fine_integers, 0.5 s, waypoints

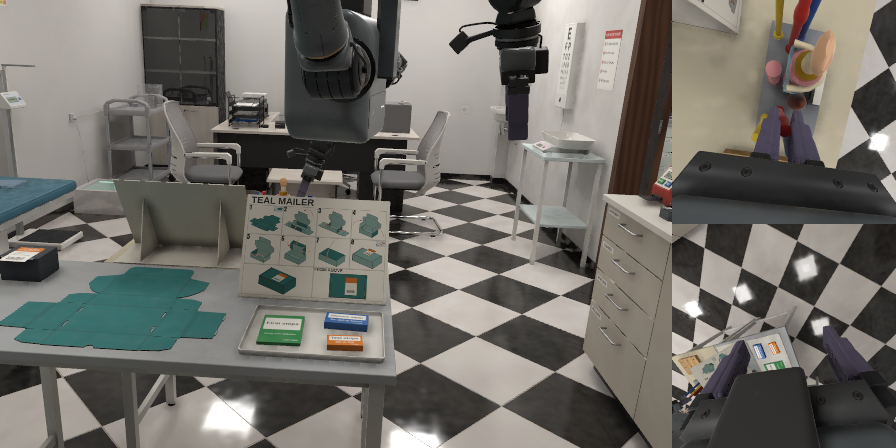R 374 -359 581, 12 19 -97, 2 -98 -19, 94. L -271 615 177, -33 -6 -94, -18 98 0, 15. Base. Camera 306 -1358 681, -21 94 -28, 97 23 4
37430,-35887,58100,-29437,-115,-1858,9400,-27121,61451,17689,2472,-27871,390,1535,0,0,0

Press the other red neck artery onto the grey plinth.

37431,-35884,58101,-29436,-114,-1858,9400,-27291,61403,15667,2476,-27869,389,22,2,-7,0
